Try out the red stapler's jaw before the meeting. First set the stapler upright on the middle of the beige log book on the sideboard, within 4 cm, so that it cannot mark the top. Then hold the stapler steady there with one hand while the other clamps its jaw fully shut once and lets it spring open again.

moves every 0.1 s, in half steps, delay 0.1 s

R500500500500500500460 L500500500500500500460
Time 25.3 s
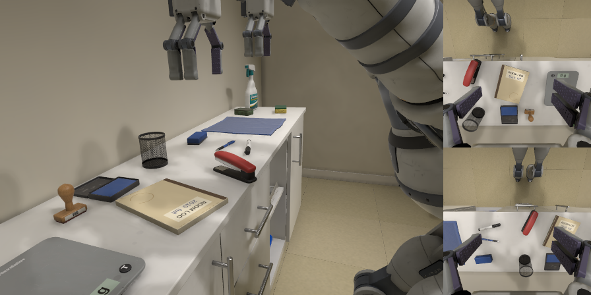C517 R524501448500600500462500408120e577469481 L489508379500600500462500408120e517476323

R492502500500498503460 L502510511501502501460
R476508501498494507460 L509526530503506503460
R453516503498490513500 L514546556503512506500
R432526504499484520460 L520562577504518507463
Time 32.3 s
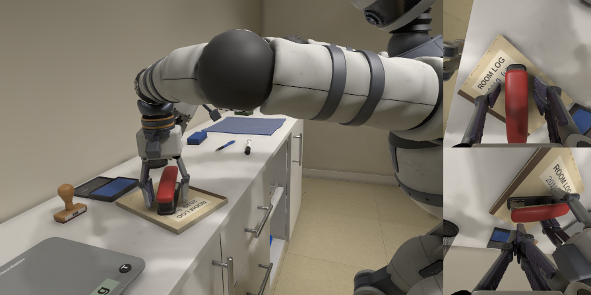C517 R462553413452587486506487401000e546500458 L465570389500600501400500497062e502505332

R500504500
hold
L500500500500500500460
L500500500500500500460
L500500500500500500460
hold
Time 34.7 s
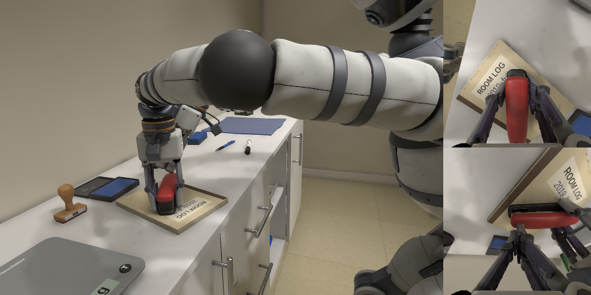C517 R462560414452586485506486401000e545504460 L465571389500600500400500496037e502505332

R499480496
R501470499
R511456512 L500502500
R523442528500500500540 L500500500
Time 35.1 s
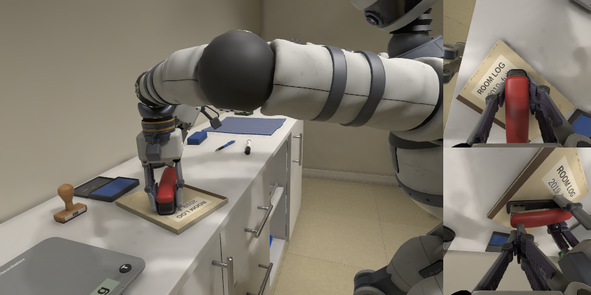C517 R462555413452587485507487401000e546500460 L465571389500600500400500496037e502505332

R535428544500500500540e531454553
R544424552500500500540e538458563 L500500500500500500527
R544432549500500500540
R535448541501500499540 L500500500500500500531
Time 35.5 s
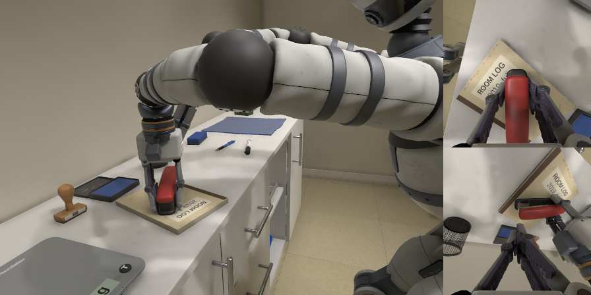C517 R470541422451586485507487401006e553491471 L465571388500600500400500497037e502505332

R519468523500500497540
R507488510500500497529
hold
hold
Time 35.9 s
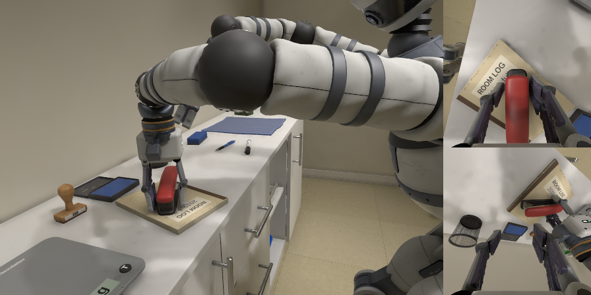C517 R473535426452587485507487401068e556489474 L465571389500600500400500497068e502505332

hold
L500496500
L500480500
L500460500
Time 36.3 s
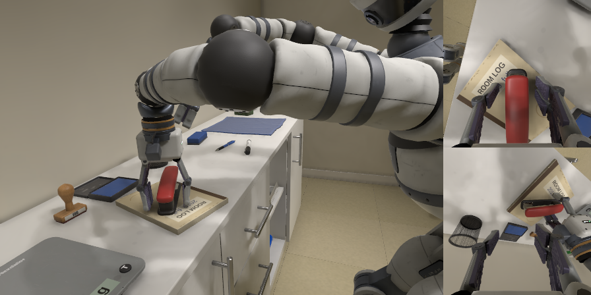C517 R473535426452587485506487401068e556489474 L465570389500600500400500497068e502505332

L500432500
L502410496
L510396485e514456489
L518400475e516462479
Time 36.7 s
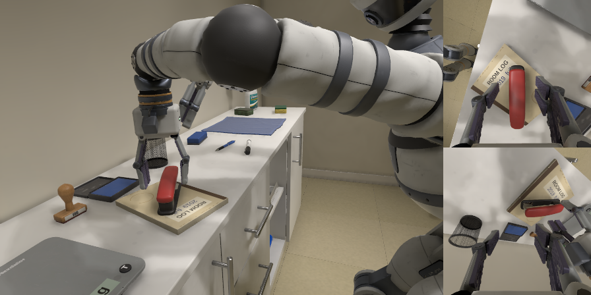C517 R473535426452587485506487401068e556489474 L466553387500600500400500497068e504497331

L521418472e515470478
L518442478
L510470488
L503490494
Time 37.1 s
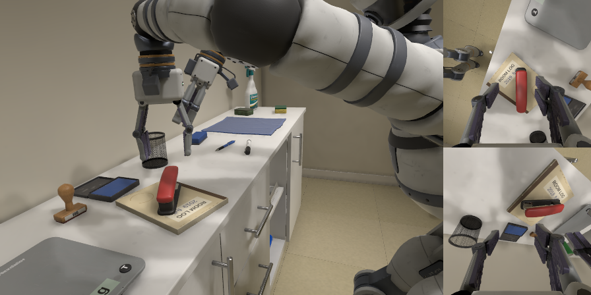C517 R473535426452587485506487401068e555489474 L469540383500600500400500497068e507492327

hold
hold
hold
hold
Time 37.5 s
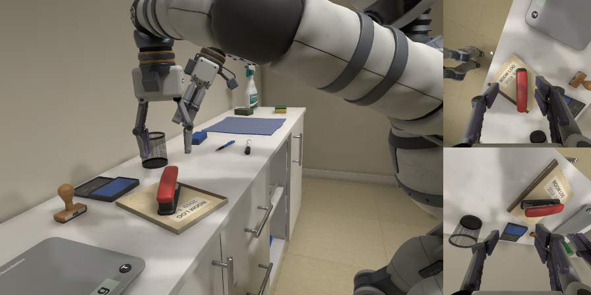C517 R473535426452587485506487401068e556489474 L469540383500600500400500497068e507492327

hold
hold
hold
hold
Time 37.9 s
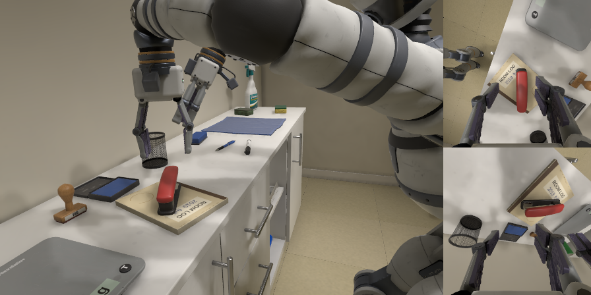C517 R473535426452587485506487401068e556489474 L469540383500600500400500497068e507492327

hold
hold
hold
hold
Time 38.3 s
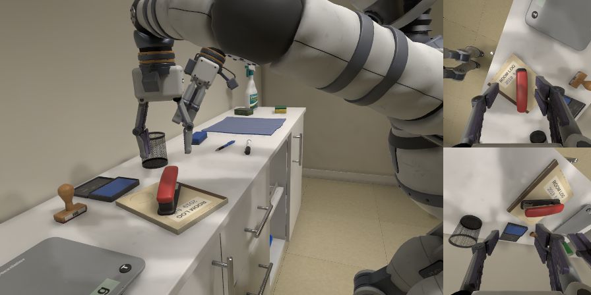C517 R473535426452587485506487401068e556489474 L469540383500600500400500497068e507492327

done
